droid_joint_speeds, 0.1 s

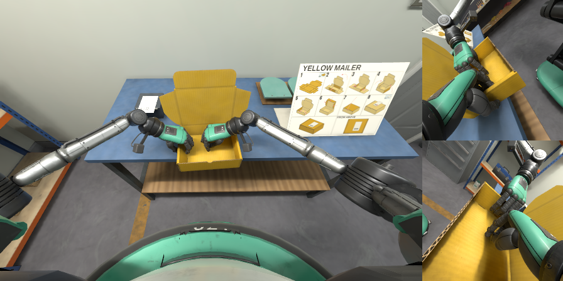R joints 42 30 -60 82 92 -53 -68, 446 5 16, 5 23 -97, -3 97 23, 0, tips 14 52 118, 25 47 124, 3 46 121, -12 51 121, -27 53 110. L joints 39 47 -57 94 92 -58 -62, 422 114 27, 0 -8 -100, -4 100 -8, 19, tips 15 -29 124, 21 -64 126, 4 -64 125, -12 -64 121, -28 -61 109. Torso joints 317. Base. Head -1 52. Camera 97 -1 563, 58 -1 -82, -1 -100 0

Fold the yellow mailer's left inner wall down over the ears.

[0.00, 0.00, 0.00, -0.01, 0.00, 0.00, 0.00, 1.00, 0.000, 0.000, 0.000, 0.000, 0.000, 0.000, 0.000, 0.000, 0.000, 0.000, 0.000, 0.000, 0.000, 0.000, 0.000, -0.32, 0.04, 0.34, -0.19, 0.74, 0.03, -0.76, 0.97, -0.003, -0.015, -0.005, 0.000, 0.017, -0.007, 0.004, 0.013, -0.003, 0.000, 0.000, 0.000, 0.005, 0.009, 0.000, 0.001, 0.000, 0.000, 0.00, 0.00, 0.00]
